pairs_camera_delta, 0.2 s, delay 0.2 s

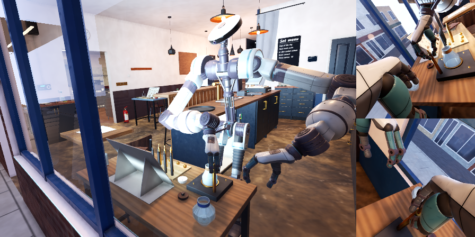R 178 250 930, 6 98 18, -21 19 -96, 7, tips 21 42 153, 34 68 153, 9 70 153. L 339 260 786, -20 94 27, 96 25 -14, 68, tips 21 -14 153, 34 -102 155, 9 -102 154. Base. Camera 1338, -6 -97 -22

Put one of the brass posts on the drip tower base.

R: position x=+1 y=+0 z=-1 rotation rx=-0.3 ry=+0.7 rz=+0.8 grip=+4 thumb thumb_x=+1 thumb_y=-2 thumb_z=+0 index index_x=+0 index_y=+2 index_z=+0 middle middle_x=+0 middle_y=+2 middle_z=+0 | L: position x=-1 y=+0 z=+0 grip=+1 thumb thumb_x=+0 thumb_y=+0 thumb_z=+0 index index_x=+0 index_y=+0 index_z=+0 | base forward=+0 left=+0 turn_left=+0.0
